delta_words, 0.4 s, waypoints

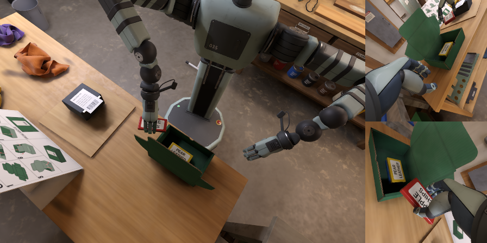R -42 664 320, -1 100 0, 0 0 -100, 51, tips 13 13 105, 17 77 107, 3 75 105, -11 75 102. L 327 644 215, -20 98 9, 88 13 46, 26, tips 13 -20 104, 17 -59 105, 4 -59 105, -10 -59 102. Base. Camera 805, 10 89 44, 99 -11 0

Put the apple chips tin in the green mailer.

R right 84 down 10 near 67 tipnear 1 cw 26 tipright 1 close 14t499526493i500491501m500486498r500495500 L right 1 tipaway 0 open 1t500500500i500500500m500500500r500500500 B500500500
